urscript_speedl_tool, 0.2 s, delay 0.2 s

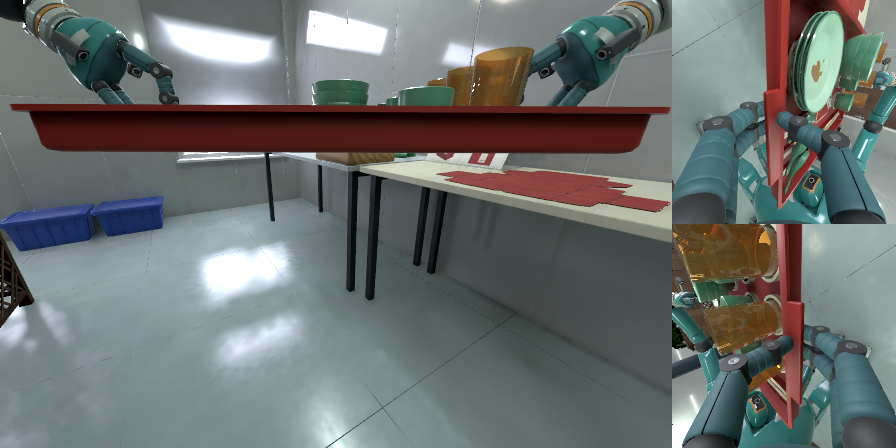R 244 -19 395, -78 63 -1, 63 78 -1, 0, tips 0 2 141, 12 19 147, -12 19 147. L -236 -20 405, 77 63 0, 63 -77 -1, 1, tips 0 0 142, 12 -18 147, -12 -17 147. Base. Head 0 21. Camera 958, 0 35 94, 100 0 0

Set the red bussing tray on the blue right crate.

speedl(in_tool([0.000, 0.000, 0.000, 0.00, 0.00, 0.00]), a=5) # right
rq_move(255) # right
set_thumb([0.000, 0.000, 0.000]) # right
set_index([0.000, 0.000, 0.000]) # right
set_middle([0.000, 0.000, 0.000]) # right
speedl(in_tool([0.000, 0.000, 0.000, 0.00, 0.00, 0.00]), a=5) # left
rq_move(255) # left
set_thumb([0.000, 0.000, 0.000]) # left
set_index([0.000, 0.000, 0.000]) # left
set_middle([0.000, 0.000, 0.000]) # left
set_base([0.097, 0.060, 0.01])
set_head([0.00, 0.00])
